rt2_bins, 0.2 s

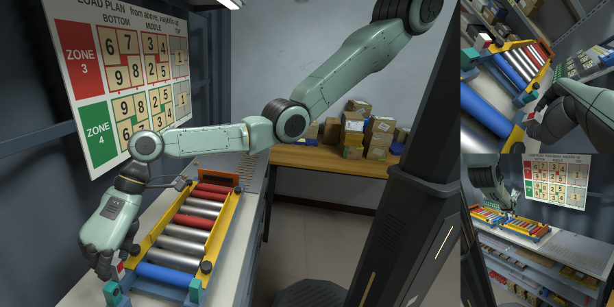R 71 755 963, 14 18 -97, -78 63 0, 17, tips 20 31 149, 21 80 150, 8 55 79, -13 51 71. Base. Camera -343 676 1385, 83 -38 -41, -41 -91 2

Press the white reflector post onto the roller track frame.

0 128 127 140 128 128 128 217 127 128 128 128 128 128 128 127 132 128 127 131 128 128 128
